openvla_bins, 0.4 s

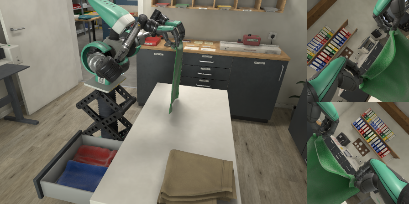R 124 -319 1238, 50 82 29, 86 -50 -8, 2, tips 10 34 125, 22 50 125, 1 52 128, -12 48 121, -28 49 109. L 174 -407 1421, 48 82 30, -69 15 71, 0, tips 15 -37 124, 23 -53 124, 7 -50 127, -13 -47 122, -28 -49 109. Base. Camera 1520, 2 -88 -47

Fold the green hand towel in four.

126 117 117 129 133 126 0 128 128 128 128 128 128 128 128 128 128 128 128 128 128 128 125 116 117 125 126 122 0 128 128 128 128 128 128 128 128 128 128 128 128 128 128 128 128 128 128
